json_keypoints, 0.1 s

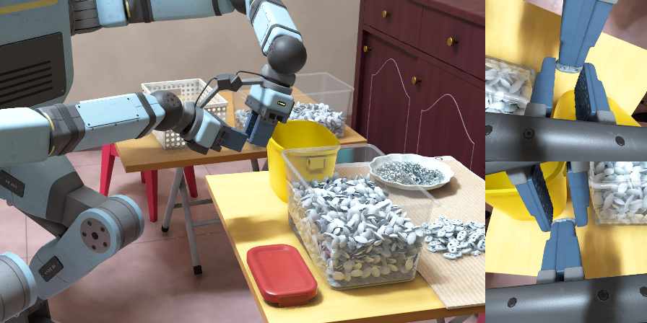R 616 130 181, 51 72 -46, 82 -57 0, 0. L 638 162 184, -21 -30 -93, -82 57 0, 23. Camera 1321 -969 671, -49 78 -38, 84 54 1
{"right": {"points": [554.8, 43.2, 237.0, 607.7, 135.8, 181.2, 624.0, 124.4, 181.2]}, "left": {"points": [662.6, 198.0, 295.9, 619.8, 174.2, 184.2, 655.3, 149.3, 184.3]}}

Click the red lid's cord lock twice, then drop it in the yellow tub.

{"right": {"points": [551.7, 39.1, 241.6, 604.5, 131.6, 185.5, 620.9, 120.1, 185.5]}, "left": {"points": [662.0, 196.3, 297.4, 623.5, 168.6, 186.0, 649.8, 150.1, 186.2]}}
